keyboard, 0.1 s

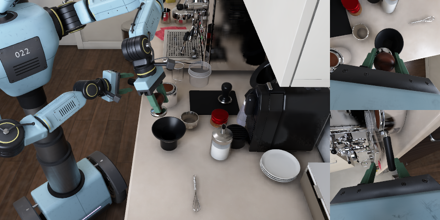R -156 717 974, 65 35 68, -14 93 -35, 52. L -24 645 751, 33 93 -17, -42 -2 -91, 48. Camera 1721, -1 67 75, 100 2 0

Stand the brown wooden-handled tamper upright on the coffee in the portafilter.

L> d2 w23 x10
